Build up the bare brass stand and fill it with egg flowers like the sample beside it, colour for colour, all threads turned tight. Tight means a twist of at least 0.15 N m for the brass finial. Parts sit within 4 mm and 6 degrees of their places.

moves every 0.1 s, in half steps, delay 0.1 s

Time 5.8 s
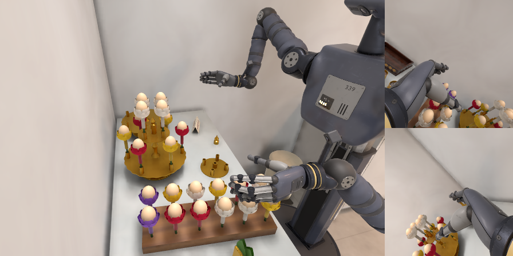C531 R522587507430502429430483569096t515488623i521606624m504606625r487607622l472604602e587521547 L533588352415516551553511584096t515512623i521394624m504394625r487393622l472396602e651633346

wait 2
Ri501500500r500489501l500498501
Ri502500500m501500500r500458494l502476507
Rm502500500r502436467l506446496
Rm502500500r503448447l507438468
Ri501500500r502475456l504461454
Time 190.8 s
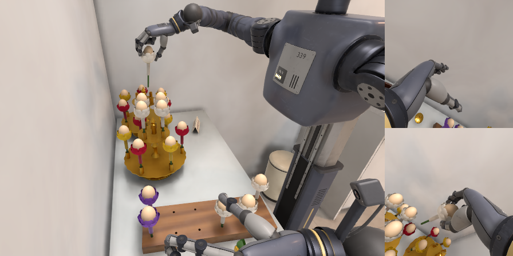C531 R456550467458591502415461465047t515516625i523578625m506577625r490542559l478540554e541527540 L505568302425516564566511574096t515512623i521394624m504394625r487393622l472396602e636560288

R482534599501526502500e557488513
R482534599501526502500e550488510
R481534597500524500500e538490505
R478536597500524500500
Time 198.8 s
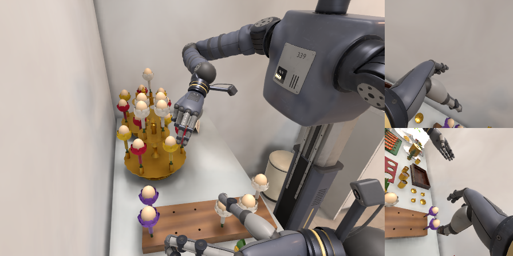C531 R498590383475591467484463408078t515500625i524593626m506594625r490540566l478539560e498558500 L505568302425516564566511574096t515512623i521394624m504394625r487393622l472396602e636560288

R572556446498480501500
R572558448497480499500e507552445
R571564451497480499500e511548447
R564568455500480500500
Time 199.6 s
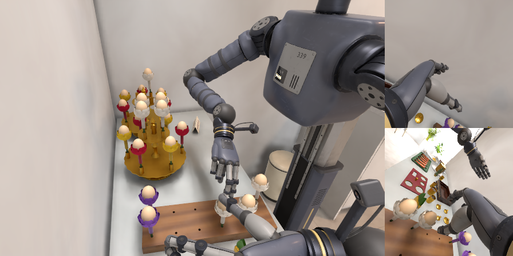C531 R525615363485591461510462408078t515500625i524593626m506594625r490540566l478539560e501578479 L505568302425516564566510574096t515512623i521394624m504394625r487393622l472396602e636560288

R504522500
hold
hold
hold
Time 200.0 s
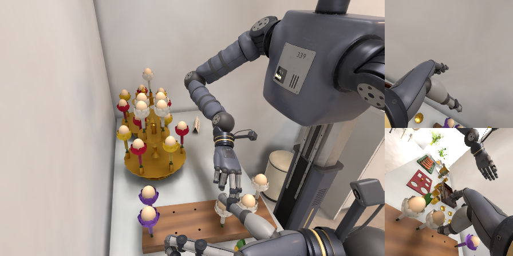C531 R527622361488591460515461409078t515500625i524593626m506594625r490540566l478539560e502580478 L505568302425516564566511574096t515512623i521394624m504394625r487393622l472396602e636560288

R498520501t500504500i500497500m500495500
R497542502
R498550501500498500500t500504500i500497500m500495500
R500546500t500504500i500497500m500495500
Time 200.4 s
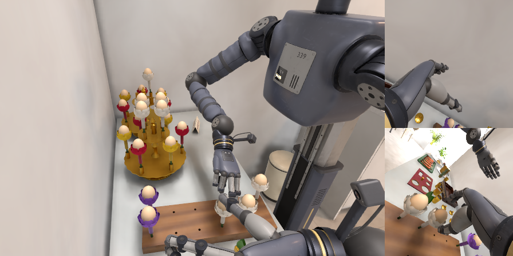C531 R527626361488591460515462409073t515503625i524591626m506590625r490540566l478539560e504581478 L505568302425516564566511574096t515512623i521394624m504394625r487393622l472396602e636560288

R500538500t500504500i500497500m500495500
R500528500t500504500i500497500m500495500
R500514500t500504500i500497500m500495500
R498506501t500504500i500497500m500495500
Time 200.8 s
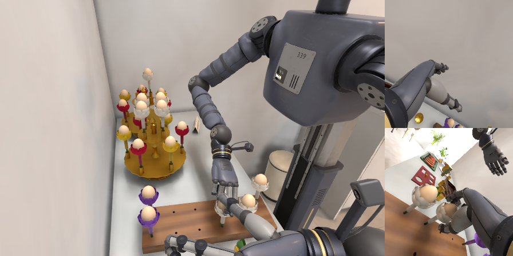C531 R527634361488591459516462409065t515507625i524588626m506585625r490540566l478539560e507585478 L505568302425516564566511574096t515512623i521394624m504394625r487393622l472396602e636560288

R498502501i500496500m500495500
Rt500504500i500496500m501500500
Rt500504500i500496500m500501500
Rt500504500i500496500
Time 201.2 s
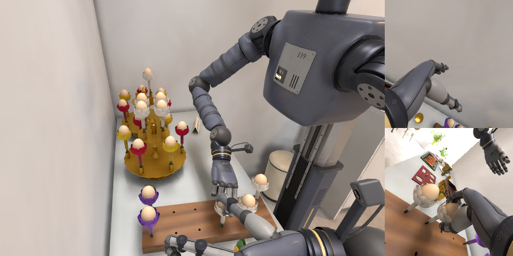C531 R527635361488591459516461409055t515512625i524583626m506581625r490540566l478539560e507585478 L505568302425516564566511574096t515512623i521394624m504394625r487393622l472396602e636560288

Rt500499500i500500499
Rt500503500i500498500m500497500r500500499l501500499
Rt500505500r500500497l501500497
Ri500497500m500496499
Rt500505499r500500497
Rt500505499i500496499m500496499r500500497l500500498
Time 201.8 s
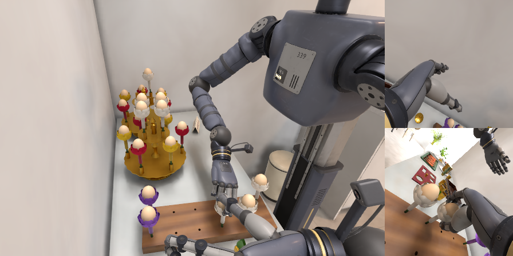C531 R527635361488591460516462409052t515514625i524581625m506580625r490540563l479539557e507585478 L505568302425516564566511574096t515512623i521394624m504394625r487393622l472396602e636560288

R500496500m500497500l500500498
R500478500t500506500r500501498l500501498
R500454500500502500500r500501498
R497428502500506500500e476472503
R490410506500510500500
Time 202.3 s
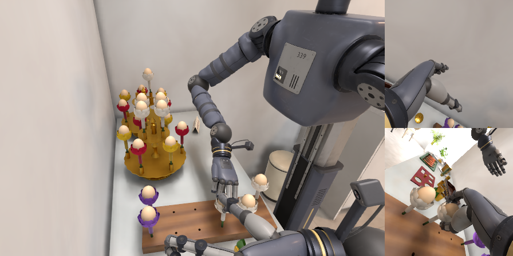C531 R527631361488591460515462409051t515514625i524580625m506579625r490541560l479540555e506583479 L505568302425516564566511574096t515512623i521394624m504394625r487393622l472396602e636560288

R474404515500514500500
R460406526500518500500
R448410533500518500500
R439414538500518500500
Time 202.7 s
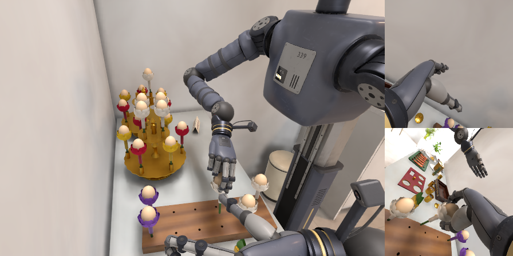C531 R521611364483591461506462408050t515514625i524580625m506579625r490541559l479540554e501576482 L505568302425516564566511574096t515512623i521394624m504394625r487393622l472396602e636560288

R435420543500520500500e479440543
R432426547500520500500
R430430551500520500500t500506499i499497500m500496499l500500499
R431432552500520500500
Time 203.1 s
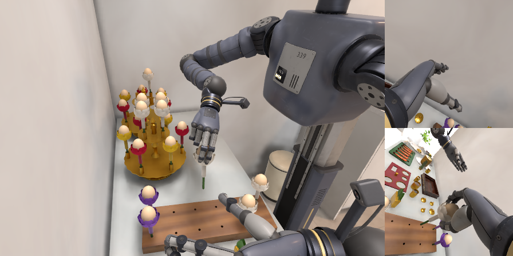C531 R507593374478591464493461408050t515515625i524580625m506579625r490541559l479540554e496564491 L505568302425516564566511574096t515512623i521394624m504394625r487393622l472396602e636560288

R433432556500520500500
R432434559500522500500
R434434562500524500500
R437436563500524500500
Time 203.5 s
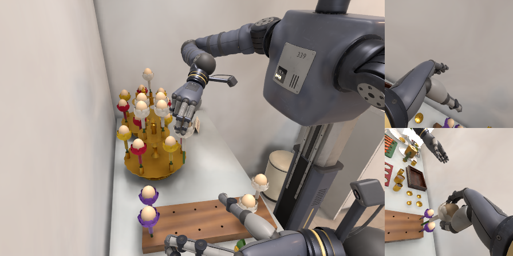C531 R492579386473590467479461410049t515515624i523579625m506578625r490541559l478540553e498551503 L505568302425516564566511574096t515512623i521394624m504394625r487393622l472396602e636560288

R442436567501524502500
R444438570503524501500e528444551
R446438574502526499500
R446440578500528500500
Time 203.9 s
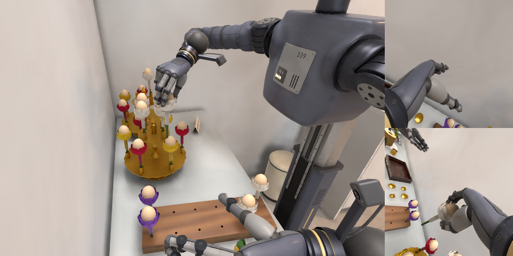C531 R479565401467591473463462415048t515515624i523579625m506578625r490541559l478540553e503540515 L505568302425516564566511574096t515512623i521394624m504394625r487393622l472396602e636560288

R451444582500530500500
R453448586500530500500
R454452588500532500500
R456458591500532500500
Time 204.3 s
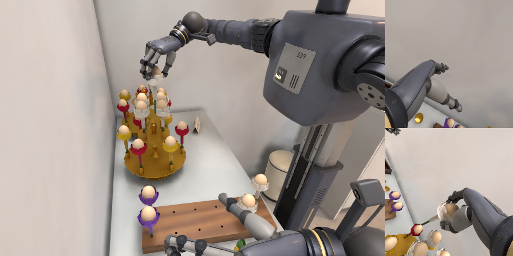C531 R468553419463591481445461426048t515516624i523579625m506578625r490541559l478540553e513533525 L505568302425516564566511574096t515512623i521394624m504394625r487393622l472396602e636560288

R455464594501534502500
R458474597503536501500
R458484597500536500500
R457492600500536500500
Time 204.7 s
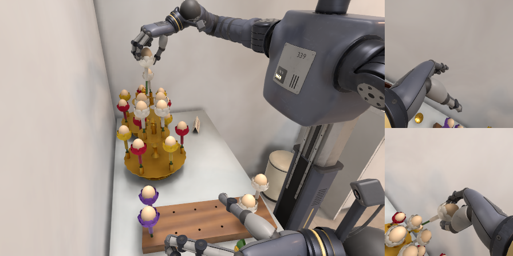C531 R459545440459591491428462442048t515516624i523579625m506578625r490541559l478540553e523529532 L505568302425516564566511574096t515512623i521394624m504394625r487393622l472396602e636560288

R458502602500536500500
R458512602500536500500
R459522599500536500500
R459526596503536501500
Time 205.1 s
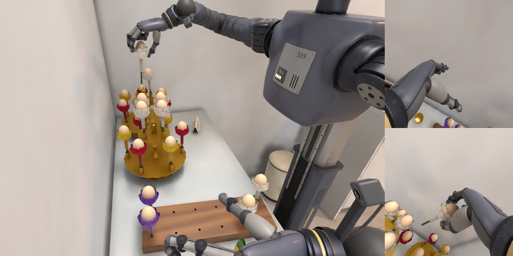C531 R450545462458591502415461463047t515516624i523579625m506578625r490541559l478540553e533528537 L505568302425516564566511574096t515512623i521394624m504394625r487393622l472396602e636560288

R459530596503536501500
R461536595500534500500
R461540595500532500500
R461542595500530500500
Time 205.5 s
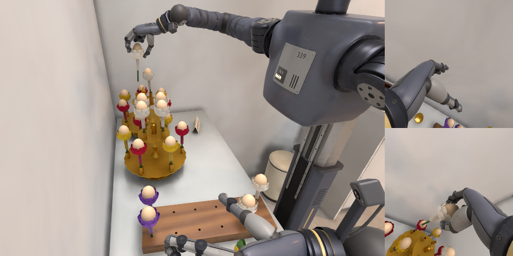C531 R441552484460591513409462486047t515516624i523579625m506578625r490541559l478540553e538528540 L505568302425516564566511574096t515512623i521394624m504394625r487393622l472396602e636560288

R460542593501530502500i501498500m500497500
R461546591503530501500
R461550588502530499500
R463554582500530500500
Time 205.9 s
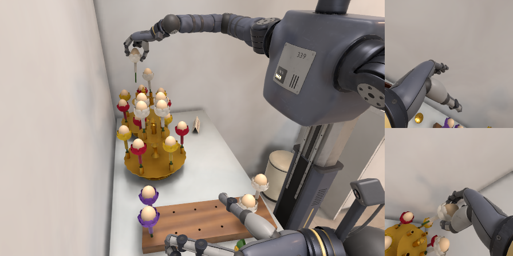C531 R433562505464591522408462507047t515516624i524578625m506577625r490541559l478540553e539528540 L505568302425516564566511574096t515512623i521394624m504394625r487393622l472396602e636560288

R469558569501528502500
R476556554501524502500
R484548532500520500500
R492540514500514500500
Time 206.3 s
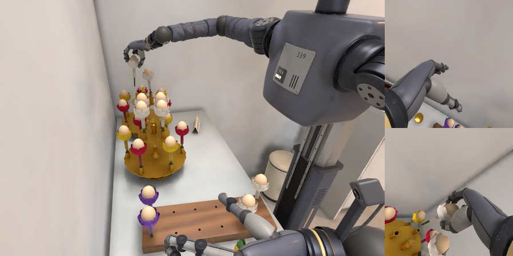C531 R426574520469591529411462526047t515516624i524578625m506577625r490541559l478540553e535531538 L505568302425516564566511574096t515512623i521394624m504394625r487393622l472396602e636560288

R498522504501508502500
hold
hold
hold
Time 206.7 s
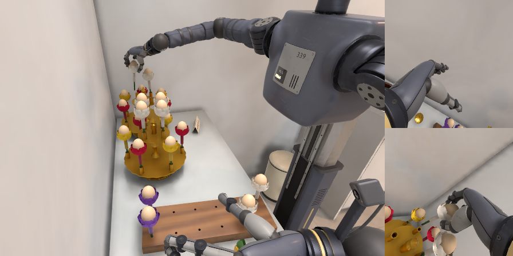C531 R425579523471590531414461532047t515516624i524578625m506577625r490541559l478540553e532533537 L505568302425516564566510574096t515512623i521394624m504394625r487393622l472396602e636560288

R502504496498500489500
R505512492497500483500
R501516497497500488500
R496516505
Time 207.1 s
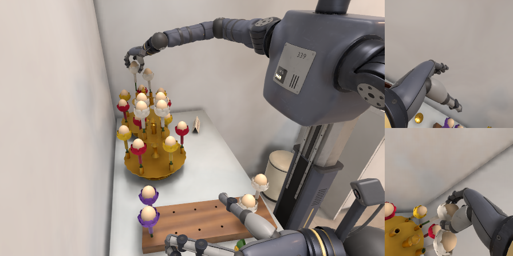C531 R426581522477593530411467532047t515516624i524578625m506577625r490541559l478540553e531533537 L505568302425516564566511574096t515512623i521394624m504394625r487393622l472396602e636560288

R496520509
R499522505
R499514503
R500504500
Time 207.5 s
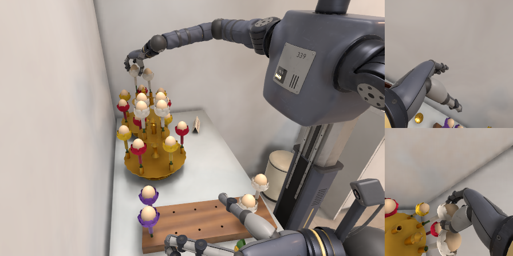C531 R425585523479593529411469533047t515516624i524578625m506577625r490541559l478540553e530534536 L505568302425516564566511574096t515512623i521394624m504394625r487393622l472396602e636560288

Rt500506500i500498500m499496499
hold
R500500500
R500510500
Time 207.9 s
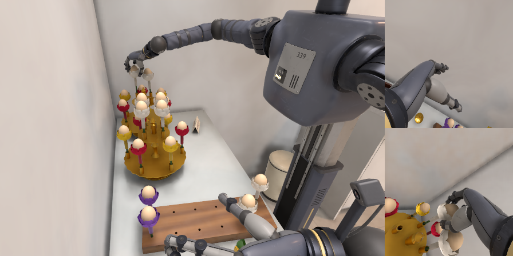C531 R425586523478593529411469533046t515517624i524578625m506577625r490541559l478540553e530534536 L505568302425516564566511574096t515512623i521394624m504394625r487393622l472396602e636560288

R501520497
R502522496
R504516495
hold
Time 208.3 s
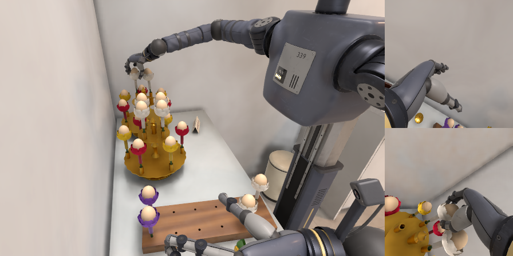C531 R425589523478593529411469533046t515517625i524578625m506577625r490541559l478540553e529535536 L505568302425516564566511574096t515512623i521394624m504394625r487393622l472396602e636560288

hold
hold
R500500500t500502500m500498500
Rt500499500i500501500m500500501
Rt500498500i500502500m500502500
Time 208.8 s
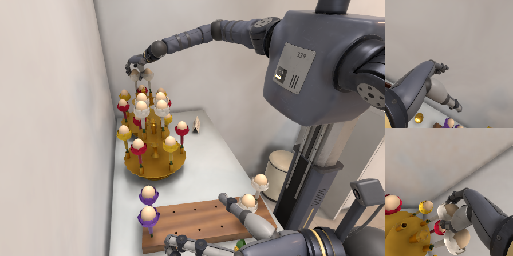C531 R426590522478593529411469533046t515517625i524578625m506577625r490541559l478540553e529535536 L505568302425516564566511574096t515512623i521394624m504394625r487393622l472396602e636560288

Rt500497500i500503500m500503500
Rt500496500i500504500m500504499
Rt500492500i500508500m500508500r500500502l500500502
Rt500486500i500514500m500514500l500499504
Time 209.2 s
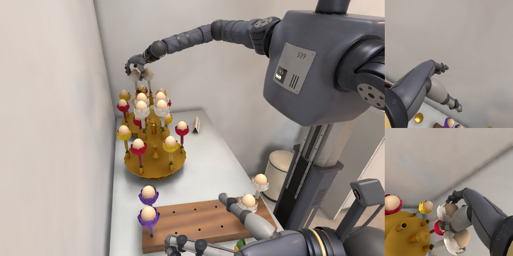C531 R426590522478593529411469533053t515513625i524582625m506580625r490541559l478540553e529535536 L505568302425516564566511574096t515512623i521394624m504394625r487393622l472396602e636560288

Ri500510500
Rm501507500r500500502l501499504
Rl501500502
R500488500r500500502
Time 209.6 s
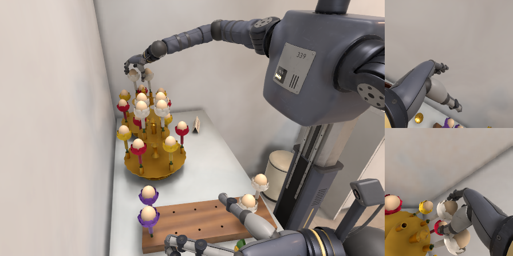C531 R426590522478593529411469533078t515500625i524593625m506593625r490541562l479539558e529535536 L505568302425516564566511574096t515512623i521394624m504394625r487393622l472396602e636560288

R500466500r500500502l500500501
R502450496500496500500t500501500
R506446490500488500500r500500502
R515452475502478499500
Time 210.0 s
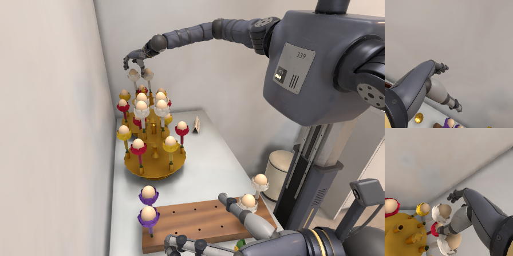C531 R426583522478593529410469530078t515500625i524593625m507593625r490541564l479539559e530534536 L505568302425516564566511574096t515512623i521394624m504394625r487393622l472396602e636560288

R528462449502468499500
R538470426502464499500r500499501
R543476412502462499500
R548482404502462499500
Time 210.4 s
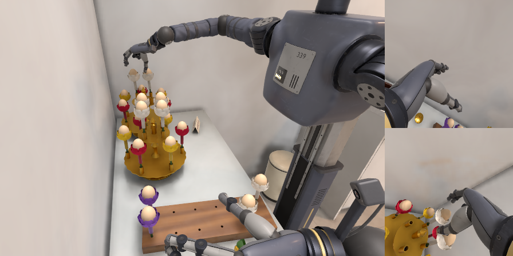C531 R432575509472593525405469508078t515500625i524593625m507593625r490540566l479539559e536530539 L505568302425516564566511574096t515512623i521394624m504394625r487393622l472396602e636560288

R549484402500462500500
R547484403500462500500
R545486404502462499500
R545486404502460499500
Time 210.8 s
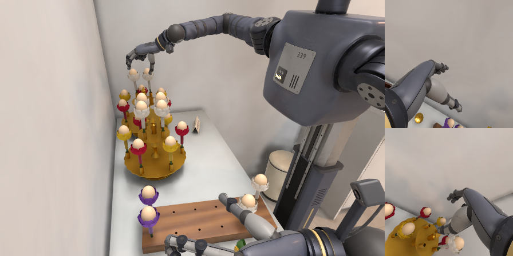C531 R441571490466593518406469484078t515500625i524593625m507593625r490540566l479539559e540528540 L505568302425516564566511574096t515512623i521394624m504394625r487393622l472396602e636560288

R543486405500460500500
R542486410500462500500
R541490413502462499500
R542492415502462499500
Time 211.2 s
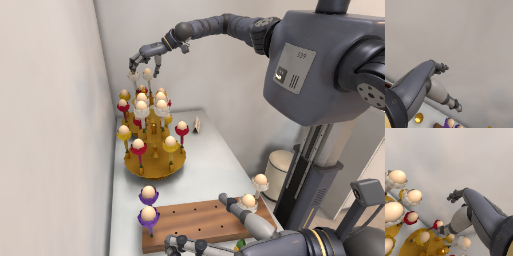C531 R451568467462592508416470454078t515500625i524593625m507593625r490540566l479539559e538528540 L505568302425516564566511574096t515512623i521394624m504394625r487393622l472396602e636560288

R542494415502462499500
R541496416500462500500
R542500417500460500500
R544506418500460500500e466510485
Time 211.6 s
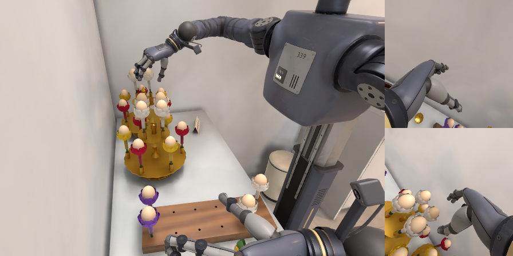C531 R460567448462592498433471432078t515501625i524593625m507593625r490540566l479539559e533531538 L505568302425516564566511574096t515512623i521394624m504394625r487393622l472396602e636560288

R545510420500462500500
R545512420501462502500
R548520420501462502500
R551526421501462502500
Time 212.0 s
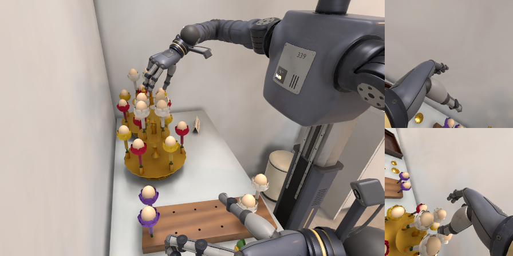C531 R470569430463592488456471415078t515501625i524593625m507593625r490540566l479539559e525534533 L505568302425516564566511574096t515512623i521394624m504394625r487393622l472396602e636560288

R555530421500462500500
R560532420500462500500
R563536421501462502500
R564540423501462502500
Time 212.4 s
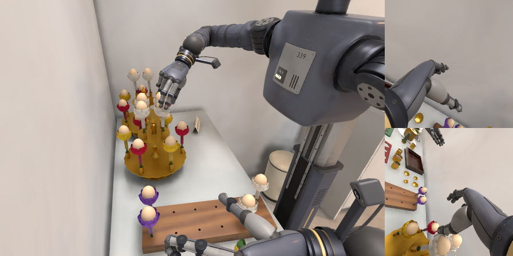C531 R482576412467592478482471406078t515501625i524593625m507593625r490540566l479539559e515541526 L505568302425516564566511574096t515512623i521394624m504394625r487393622l472396602e636560288

R567542425500464500500e455534448
R572544429500466500500e459534446
R576544432499468503500
R578546435499468503500
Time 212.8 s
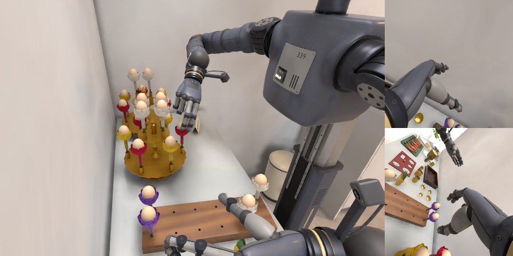C531 R497585396473592471508472404078t515501625i524593625m507593625r490540566l479539559e505549514 L505568302425516564566510574096t515512623i521394624m504394625r487393622l472396602e636560288

R580546439500470500500
R582546442500472500500
R583546444500472500500
R585548447498474501500
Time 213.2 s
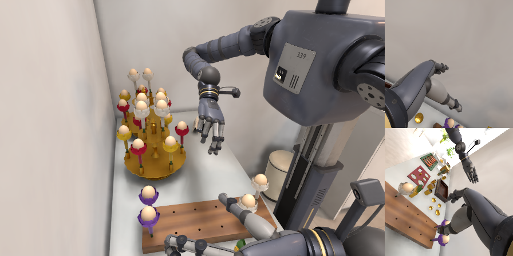C531 R515595382479592466529472408078t515501625i524593625m507593625r490540566l479539559e499560500 L505568302425516564566511574096t515512623i521394624m504394625r487393622l472396602e636560288

R584548450498474501500
R584552453499474503500
R580556455501472502500
R573560462500474500500
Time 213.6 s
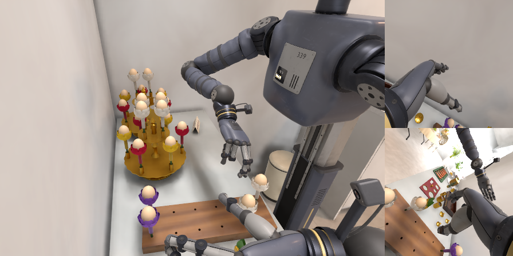C531 R534607371485591462547473416078t515501625i524593625m507593625r490540566l479539559e498571485 L505568302425516564566511574096t515512623i521394624m504394625r487393622l472396602e636560288

R559560470500476500500
R542554480498480501500
R522544490498484501500
R510530497500490500500
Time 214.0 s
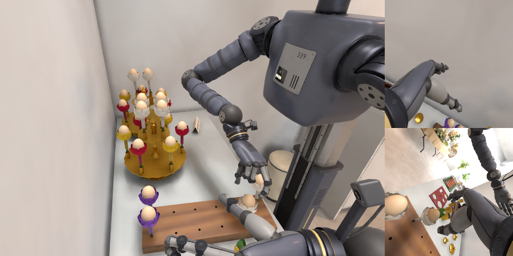C531 R545619365491591460561473425078t515501625i524593625m507593625r490540566l479539559e499577474 L505568302425516564566510574096t515512623i521394624m504394625r487393622l472396602e636560288

hold
R500502500499498498500
R500500500
R500500500500500500500
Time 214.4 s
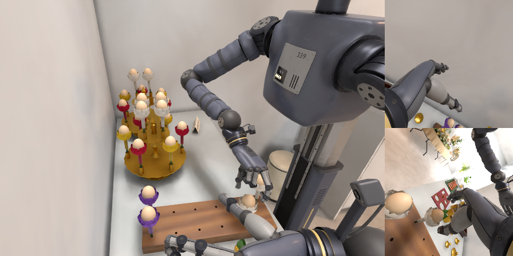C531 R546622365493591459563473427078t515501625i524593625m507593625r490540566l479539559e499576472 L505568302425516564566511574096t515512623i521394624m504394625r487393622l472396602e636560288

R500512500t500504500i500494500m500495500
R501532502
R499548503m500495500
R498550501t500503500i500495500m500495500
